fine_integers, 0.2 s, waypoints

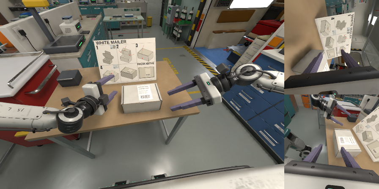R 406 -181 158, 15 81 -57, 98 -17 1, 80. L 539 92 164, 89 -34 -31, 33 0 95, 80. Base. Head -7 48. Camera 147 -10 505, 66 -9 -74, -13 -99 0
40586,-18110,15758,-18058,-15238,-9462,7982,53907,9188,16358,15388,11978,7344,8017,0,0,0,-1292,8386

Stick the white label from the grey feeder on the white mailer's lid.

40603,-18242,15713,-18040,-15234,-9386,7982,54124,9306,16306,15382,11990,7371,8017,20,-2,1,-1275,8384
